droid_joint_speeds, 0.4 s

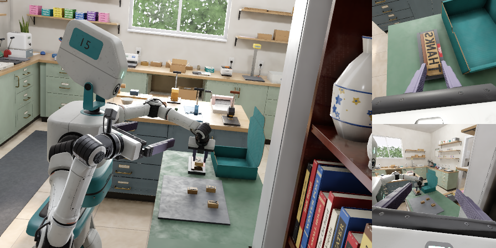R joints 21 59 48 112 -48 88 -8, 330 -317 1330, 47 88 -7, 87 -48 -13, 128. L joints 90 57 -99 88 -121 100 119, 503 510 941, 1 60 -80, 100 -3 -1, 44. Torso joints 372. Base. Camera 449 -1414 1704, -2 96 -29, 99 5 10

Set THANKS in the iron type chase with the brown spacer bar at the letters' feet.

[0.00, 0.00, 0.00, 0.00, 0.00, 0.00, 0.00, 0.00, -0.06, -0.05, 0.00, -0.15, 0.01, -0.03, 0.06, 0.72, 0.000, 0.000, 0.000, 0.000]
